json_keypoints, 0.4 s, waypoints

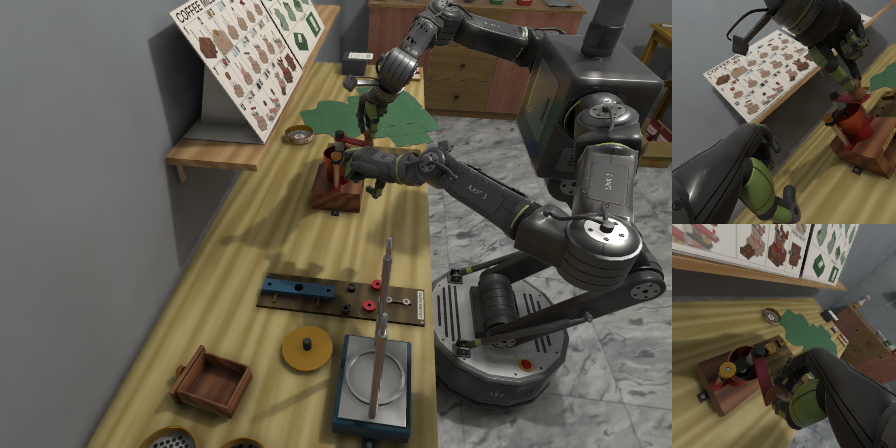R 498 25 243, -1 1 -100, 44 -90 -1, 16, tips 14 31 124, 26 61 124, 4 63 125, -10 43 56, -22 41 51. L 508 218 218, 44 -23 -87, -77 40 -50, 33, tips 15 -14 108, 16 -79 110, 6 -44 74, -10 -40 66, -22 -39 60. Base. Camera 442 980 760, 11 -74 -66, -99 -15 0
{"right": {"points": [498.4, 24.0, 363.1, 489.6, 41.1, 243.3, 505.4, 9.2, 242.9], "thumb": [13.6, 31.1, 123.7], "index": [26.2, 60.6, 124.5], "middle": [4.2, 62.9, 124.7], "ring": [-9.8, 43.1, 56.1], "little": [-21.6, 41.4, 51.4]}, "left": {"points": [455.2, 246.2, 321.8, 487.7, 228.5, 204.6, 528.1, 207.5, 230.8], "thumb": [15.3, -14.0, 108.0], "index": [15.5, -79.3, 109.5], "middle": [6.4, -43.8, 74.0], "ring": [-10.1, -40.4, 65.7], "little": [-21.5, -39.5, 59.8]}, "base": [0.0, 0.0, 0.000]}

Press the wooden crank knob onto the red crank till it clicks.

{"right": {"points": [497.9, 24.2, 362.8, 492.3, 34.7, 242.9, 501.6, 15.8, 242.7], "thumb": [21.6, 71.9, 102.8], "index": [20.4, 40.1, 115.2], "middle": [4.9, 43.0, 114.9], "ring": [-9.9, 43.1, 55.6], "little": [-21.4, 41.7, 51.1]}, "left": {"points": [455.3, 246.2, 321.7, 487.7, 228.5, 204.5, 528.1, 207.5, 230.6], "thumb": [15.3, -13.9, 108.0], "index": [15.5, -79.5, 109.6], "middle": [6.4, -43.8, 74.1], "ring": [-10.2, -40.6, 65.3], "little": [-21.3, -39.5, 59.9]}, "base": [-0.1, 0.0, 0.000]}
